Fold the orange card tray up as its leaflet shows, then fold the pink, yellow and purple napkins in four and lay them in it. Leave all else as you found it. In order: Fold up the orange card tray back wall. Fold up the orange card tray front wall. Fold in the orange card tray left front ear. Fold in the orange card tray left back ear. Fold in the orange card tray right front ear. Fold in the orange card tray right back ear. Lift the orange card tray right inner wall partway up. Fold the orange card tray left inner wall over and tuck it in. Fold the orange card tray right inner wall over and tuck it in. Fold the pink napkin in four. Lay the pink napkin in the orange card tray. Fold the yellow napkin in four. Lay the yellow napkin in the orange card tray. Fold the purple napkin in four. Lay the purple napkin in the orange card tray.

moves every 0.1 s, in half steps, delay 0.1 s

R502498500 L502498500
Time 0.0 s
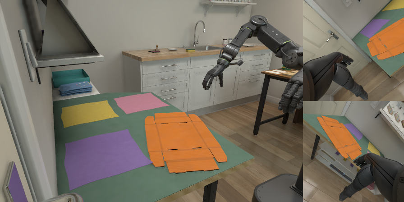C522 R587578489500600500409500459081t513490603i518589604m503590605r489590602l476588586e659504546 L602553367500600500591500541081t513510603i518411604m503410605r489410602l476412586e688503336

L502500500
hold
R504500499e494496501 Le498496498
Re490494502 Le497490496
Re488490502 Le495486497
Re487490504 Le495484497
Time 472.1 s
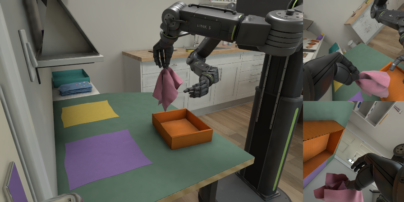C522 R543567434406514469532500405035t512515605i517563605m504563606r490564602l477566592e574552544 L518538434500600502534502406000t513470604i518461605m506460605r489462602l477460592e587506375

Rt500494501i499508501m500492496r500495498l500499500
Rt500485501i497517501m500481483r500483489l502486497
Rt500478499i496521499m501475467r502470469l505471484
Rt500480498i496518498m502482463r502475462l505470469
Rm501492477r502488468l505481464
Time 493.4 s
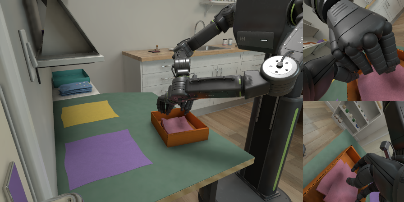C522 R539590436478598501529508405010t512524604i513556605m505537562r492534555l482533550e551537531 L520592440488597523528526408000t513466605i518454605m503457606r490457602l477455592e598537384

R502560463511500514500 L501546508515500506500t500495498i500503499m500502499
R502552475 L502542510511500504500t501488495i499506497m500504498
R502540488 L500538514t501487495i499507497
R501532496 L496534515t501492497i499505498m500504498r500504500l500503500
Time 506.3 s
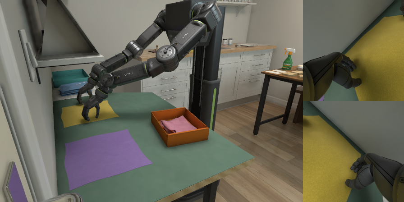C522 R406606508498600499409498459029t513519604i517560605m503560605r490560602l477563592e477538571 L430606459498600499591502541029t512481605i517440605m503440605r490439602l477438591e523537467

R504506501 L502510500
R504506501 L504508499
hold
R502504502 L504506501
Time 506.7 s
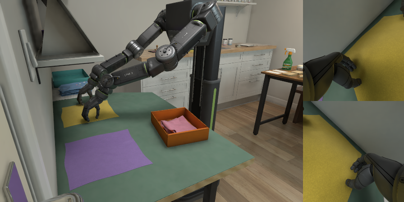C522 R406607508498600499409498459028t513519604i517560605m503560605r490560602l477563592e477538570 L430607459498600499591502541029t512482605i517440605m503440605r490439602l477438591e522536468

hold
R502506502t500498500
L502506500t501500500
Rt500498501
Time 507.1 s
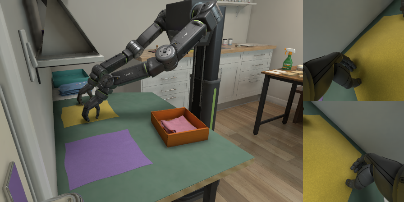C522 R406607508498600499409498459028t512519604i517560605m503560605r490560602l477563592e477537569 L430607459498600500591502541029t512481605i517440605m503440605r490439602l477438591e522536468

hold
hold
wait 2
Rt500505500i500496500m500495500r500495500l500495500 Lt500495500i500505500m500505500r500506500l500505500
hold
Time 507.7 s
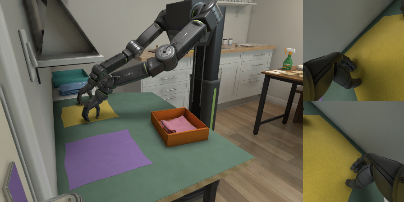C522 R406607508498600499409498459028t512519605i517560605m503560605r490560602l477563592e477537569 L430607459498600500591502541029t513482604i517440605m503440605r490439602l477438591e522536469

R502504502t500505500i500496500m500495500r500494500 Li500506500m500505500r500506500l500505500
Rt501506500i500496500m500495500r500494500l500495500 Lt500494500i500506500m500505500r500506500l500505500
Rt500506499i500496500m500495500r500494500l500494500 Li500506500m500505500r500506500l500505500
Rt500507499i500496500m500495500r500494500 Lt500499500i500506500m500505500r500506500l500505500
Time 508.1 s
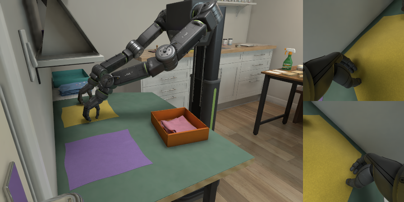C522 R407607508498600499409498459021t512521605i517554605m503554605r490553602l476556592e477537569 L430607459498600500591502541021t512481605i517447606m503446605r490447603l477444592e522536469

Rt500503499i500495500m500495500r500494500l501494500 Li500506500m500505500r500506500l500504500
Ri500495500m500495500r500494500l501494500 Li500506500m500505500r500506500l500504500
Ri500495500m500495500r500494500l500494500 Li500506500m500505500r500506500l500504500
Ri500495500m500495500r500494500l500494500 Li500506499m500506500r500506499l500504500
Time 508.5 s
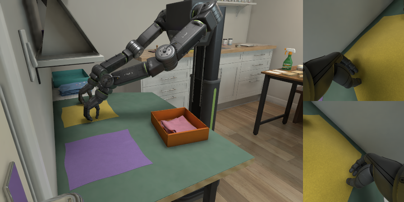C522 R406607508498600499409498459013t512522605i517549605m503548605r489546603l477549592e477537569 L429607459498600500591502541015t512481605i517454606m503452606r490455603l477450592e522536469

Ri500495500m500494500r500494500l500494500 Li500507498m500506499r500506499l500505500
Ri500495500m500494500r500495499l500494500 Lm500506499l500505500
R503506504i500495499m500494499 Lm500506499l500505500
Ri500494499m500497500 Lt501488498m500501500r500501500l500505500
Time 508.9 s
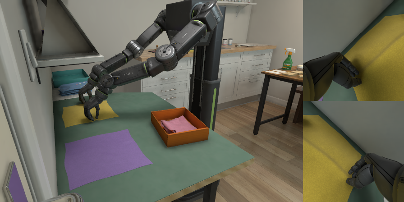C522 R406607508498600499409498459007t512523604i518544606m503542606r489539602l476542592e477537569 L429607459498600500591502541009t512482605i517461604m503459605r489461602l477455592e522536469

Rt501508499i500497499m501498499 L504506501t502475493i499507497m500503498l500504500
Rt502520494i499492497m501495497 Lt504464486i499513493m501505496
Rt504531487i498487493m501491495 Lt504468486i499514493m501507496
R502504502t504531485i498486492m501491495 Li499515492
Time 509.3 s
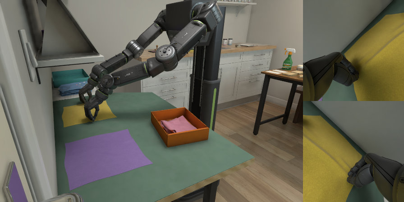C522 R406607508498600499409498459000t513530603i517538604m504538604r489538602l476540592e477538569 L430607459498600499591502541000t512467602i516462604m504462603r489462602l477460592e522537469

Rt504525487i498486492 L502504502t505477488m500506497
R504502501l500499500 Lt505476488i498516491m500507497
Rm501493497
R502498502t505522489i497485492 L502498500t505476487m500508497
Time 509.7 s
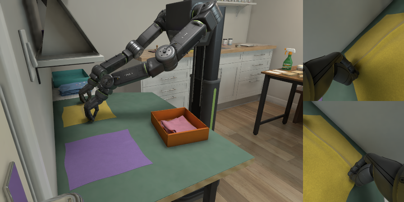C522 R406607508498600499409498459000t511536601i518538604m503536603r489538602l476540592e477538569 L429607459498600499591502541000t511465602i518463604m504463603r489462602l477460592e522537469

Lt505476487m501507497
Rt505522488
Rt504524487i497483491m501493496
L504500501
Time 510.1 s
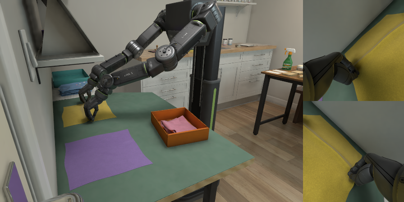C522 R406607508498600499409498459000t512536602i518539604m504536604r489538602l476539592e477538570 L429607459498600499591502541000t511464602i518462604m504464604r489462602l477460592e522537468

R502496502t504523488i497484491m501494496l500501500 L504498501t505477488i497515492
R504486499t503512494i499496498m500503500r499507502l499506501 L504486501t503487494i499505497m500497500r499493501l498494501
R502476500t502492501i501513502m500518502r499516502l498518501 L502474500t502507501i500487501m499481503r499484501l498482501
R502466498t501479502i500523501m499523501r500527502l500524500 L498464498t501520502i500476501m499473502r499477501l500476500
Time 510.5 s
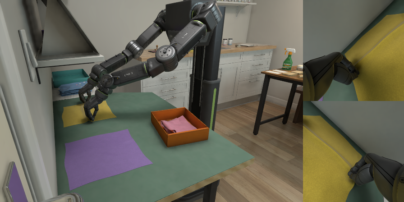C522 R406606508498600499409498459000t512537602i518540605m503538604r489541603l476543593e477538570 L430606459498600499591502541000t512464602i518460605m504462605r489459602l476457592e523537468

R500466498t501477503i500519501m500520501r501517500l501518499 L493466497t501522503i500478501m500481501r500484500
R500476498i499514500m501511500r501508499 L494476499t500516502m501490499r501492499l501491499
Ri499507500m501507500r501504498l501505499 Li499493500m501495499r501494499l501495499
Ri500504499 Lm500496499
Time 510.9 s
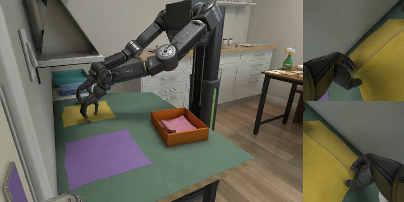C522 R406602507498600499409498459032t513516604i518561606m503560605r489561603l476563592e476538572 L428602459498600499591502541033t513484605i518438606m504439606r489440602l476436592e523535466

R502496502r500503499 Lt500501500
hold
hold
hold
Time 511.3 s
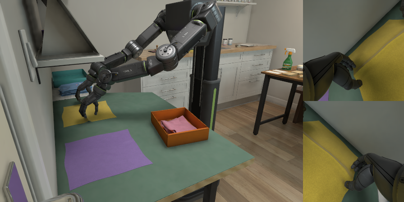C522 R406601507498600499409498459037t513514604i518564605m503564605r489564602l477566592e476538572 L428601459498600499591502541037t513485605i517436605m503436605r489436602l477433591e523535466

R502502502t500497500i500503500m500503500r500503500l500503500 L502500500t500503500i500497500m500497500r500497500l500497500
R502506502500500498500 L502504500500500498500
R503510504m500503500 L500508500
R503514504502500498500t500499500 L500512500501500496500
R503516504502500498500 L500514500
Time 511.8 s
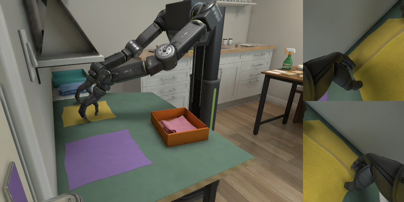C522 R405603508499600499409499459043t513511604i518567605m503567605r489567602l476569592e476537571 L428603458499600499591501541042t513488605i517433605m503433605r489433602l477431591e522535467

R504516501 L502514500
R505512503 L504514501
R507508503 L504510501
R505504503
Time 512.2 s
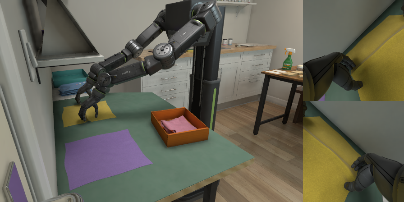C522 R406606508500600500409500459043t513511604i518567605m503567605r489567602l477569592e477537569 L428606458500600500591499541043t513488605i517433605m503433605r489433602l477431591e520534470

hold
L504498501
hold
hold
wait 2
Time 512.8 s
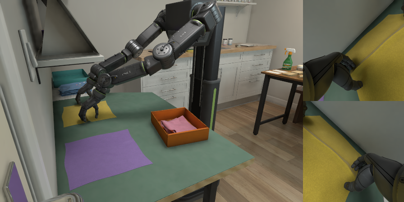C522 R406606508500600500409500459043t513511604i518567605m503567605r489567602l477569592e477536568 L428606458500600500591500541043t513488605i517433605m503433605r489433602l477431591e519534470

hold
R504498501
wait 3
L504498501
R503502504 L504504501
R503506504 L504508501
L505510503
L504510501
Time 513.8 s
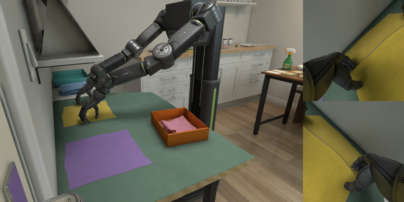C522 R406607508500600500409500459043t513511604i518567605m503567605r489567602l477569592e477536568 L428607458500600500591500541043t513488605i517433605m503433605r489433602l477431591e519534471

Li501500500
R502504502 L504508501
L504506501
Lm500499501
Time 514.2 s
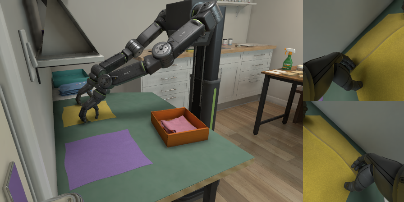C522 R406607508500600500409500459043t513511604i518567605m504568605r489567602l477569592e477536567 L428607458500600500591500541043t513489604i517433605m503433605r489433602l477431591e518534472

R504506501
hold
L505506503500500500500
Li501499500
Rt500501500
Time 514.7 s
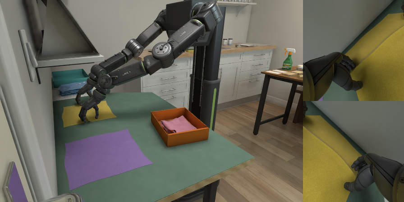C522 R406607508500600500409500459043t512511604i518567605m503567605r489567602l477569592e477536566 L428607458500600500591500541043t513489604i518433605m503433605r489433602l477431591e518534472

hold
L504506501m500498501
Rt500503500i500497500m500498500r500497500l500497500 Lt500497500i499503500m500502500r500503500l500504500
Rt500505500i500495500m500495500r500495500l500495500 Lt500495500i499505500m500505500r500505500l500506500
R502504502 L504504501l500506500
Ri500495500r500495500l500495500 Li500505500r500505500l500506500
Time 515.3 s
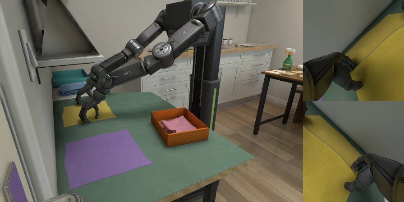C522 R406607508500600500409500459041t512511604i518564605m503566605r489564602l476565592e477536566 L428607458500600500591500541041t512488604i518435605m503435605r489436602l477435591e518534472

Rt500505500i500495500m500496500r500495500l500495500 Lt500495500i500505500m500505500r500505500l500505500
R505504503m500496500r500495500l500495500 L504506501i500505500m500505500r500505500l500505500
Rt501500500i500495500m500496500r500495500l500495500 Lt500495500i500505500m500505500r500505500l500505500
R505506503i500495500m500496500r500495500l501495500 Lt500494500i500506500m500505500r500505500l500505500
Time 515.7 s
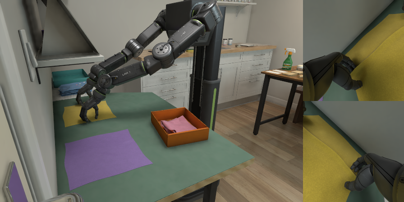C522 R406607508500600500409500459035t512513605i518561605m503561605r489558602l476560592e477535566 L428607458500600500591500541035t512487605i518439606m503440605r489442602l477441591e518534472

Rt500499500i500495500m500496500r500495500l501495500 Li500506500m500505500r500505500l500505500
Ri500494500m500496500r500495500l500495500 Lt501493500i500507500m500505500r500505500l500505500
Ri500494500m500496500r500495500l500495500 L506504501t501493499i500502499m500505500r500505500l500504500
Ri500498499m500496500r500495500l500495500 L506506501t501493499m500505500r500505500l500504500
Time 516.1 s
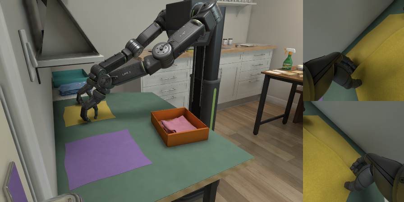C522 R405607507500600499409499459032t512512605i518558606m503556605r489552602l477553592e477535566 L427607458500600500591500541027t512483605i518441606m503446605r489448602l477447592e518534472

Ri500499499m500496500r500495500l500495500 Lt500493500m500505500r500505500l500504500
R507504505m500496500r500495500l500495500 Lm500505500r500505500l500504500
Rm500496500r500495500l500495500 Lt500494500i500499500m500505500r500505500l500504500
R505504503i500501500m500496500r500495500l500494500 Lt500498499m500505500r500505500l500505500
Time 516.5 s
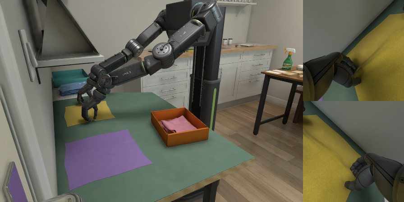C522 R406607508500600500409500459028t512514604i518558605m503552605r489546602l477547592e477536567 L428607458500600500591500541020t513479605i518442605m503451605r489454602l477452592e518534472

R502506502m500495500r500495500l500494500 Lm500505500r500505500l500505500
Rr500495500l500495500 L504504499i500499500m500505500r500506500l500505500
Rm500495500r500496500 Lm500505500l500505500
Rm500495500r500497500 L504504501m500505500l500503500
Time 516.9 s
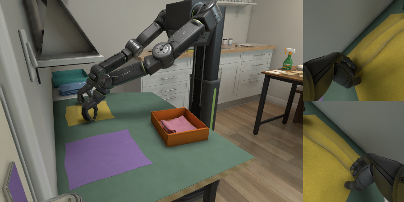C522 R405607507500600500409500459027t512513604i518558605m503548605r489540602l476541592e477535566 L428607458500600500591500541017t513479604i518441605m503457605r489460602l477458592e518534472

Lt500493499i500502500m500501499r500494500l500498500
R507504505t501512499i500498500m500499500r500508500l500506500 L507506503t502481495i500508498m501503498l500493500
Rt502525495i499491498m500497498l501508500 Lt503470488i500514496m501506496l500494500
Rt503535489i499484495m501493496r500507500 Lt504471486i499517495m501507496r500498500
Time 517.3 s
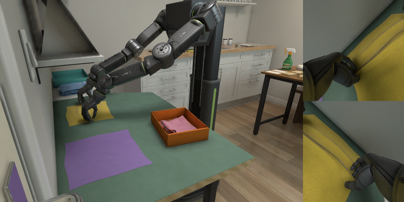C522 R405607508500600500409500459022t512516604i518557605m503545605r489542602l476542592e477535566 L428607458500600500591500541005t513469603i518444604m503460604r489456602l477456592e519534472

R505506503t503533487i499483495m501491496r500501500l500502500 L504504501t502478488m501508496r500501500l499500500
Rt502521490m501492497r500498500l500498500 Lt501481490m501509496l500501500
Ri500490497m500491497r500497500 L504504501t500481490l500502500
Rt501519491i500489496m500490497r500496500l500497500 L504506501t500480490i500511496m501510496r500502500
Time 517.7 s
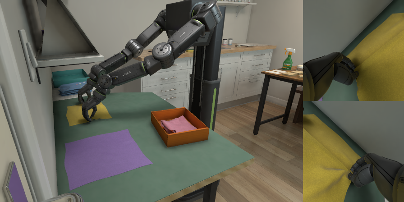C522 R406607508500600500409500459000t515534601i517548603m505543604r489545602l477546592e477536567 L428607458500600500591500541000t516463601i517449603m503460604r489456602l477454592e518534472

Rt501520490i500488495m499489496l500497500 Li500512496l500502500
Rt501521490r500497500 Lt500480490r500502500l500502500
Rt500522489i499488495l500498500 Lt500480489i500513496m502507497r500502500l500502500
Rm497489495r500498500 Lt500479489l500502500
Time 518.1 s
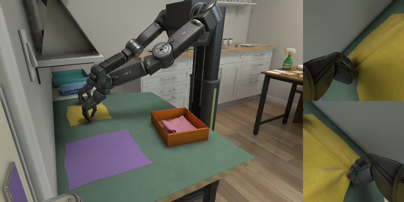C522 R406607508500600500409500459000t517534602i519547604m507542605r489541602l477543592e477536567 L428607458500600500591500541000t516462601i517449604m503464604r489458602l477457592e518534472

Ri498487495l500499500 Li500514495r500502500
R504506501l500499500
Rt500523488m499488495r500499500l500498500 Lt501478488l500501500
Ri499486494
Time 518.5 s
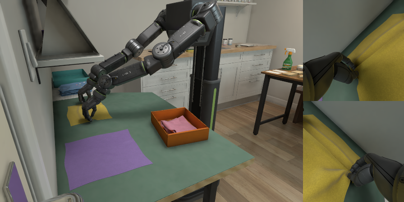C522 R406607507500600500409500459000t517534602i517547604m505540605r489540602l476541592e477535566 L428607458500600500591500541000t516462602i517449604m503464604r489460603l477458592e518534472

Rr500499500
Rt500523488i500485494
hold
hold
R505492503498500502500t499523488i501485493 L506492501498500502500
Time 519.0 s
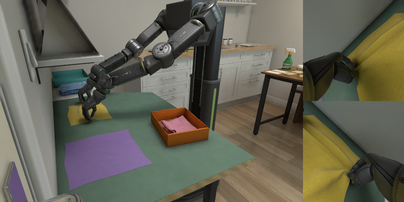C522 R406607507500600500409500459000t518535602i516547605m504538605r489539602l476540592e477535566 L428607458500600500591500541000t516462602i517449604m503464604r489460602l477459592e518534472

R507478503497500507500 L509478503497500507500
R511454504494500513500i500484493 L511454504494500513500
R517434507491500518500t497524487 L515432508491500518500i500515494r500501500
R526424512490500522500 L526424512490500522500l500501500
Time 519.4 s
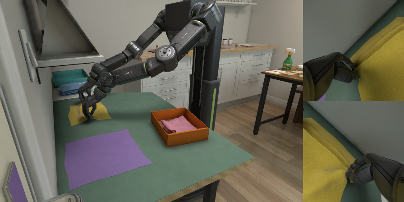C522 R406603508495600498409495459000t521535602i523547605m504534603r489539602l476540592e477539572 L428603458495600498591505541000t516460601i517448604m504467602r489460602l477459592e523536467

R533424517490500522500 L533424515490500522500
R538430518490500522500i492485494 L538428518490500522500
R540432520490500522500 L540432520492500522500
R546438523491500520500 L546438523491500520500
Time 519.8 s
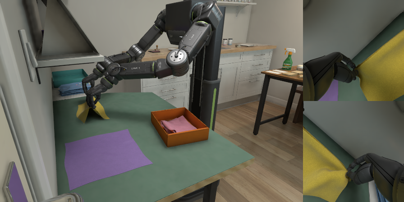C522 R411590510482598492411480460000t520537602i525546605m504533602r489539602l476540592e479545586 L433590461482598491589520540000t517460601i518448604m504468602r489461602l477460592e534540458

R551442526492500515500 L551442524493500517500e553508467
R555446527494500513500t498523487i491485493 L557446525494500513500
R558450529494500511500e515510552 L559450526496500511500
R560454528495500509500 L562454528495500509500
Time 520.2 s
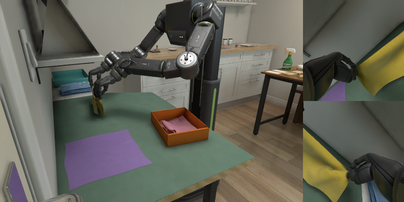C522 R419580514472595488413470461000t519538602i523547606m504532602r489539602l476540592e483549597 L441580465472595487587531539000t517460601i518448605m504468602r489461602l477460592e544542452

R564460530495500509500t499522488i494482492 L562458530495500509500
R566470531 L566468531
R569480535 L570478531
R571488535t499522487 L572486532
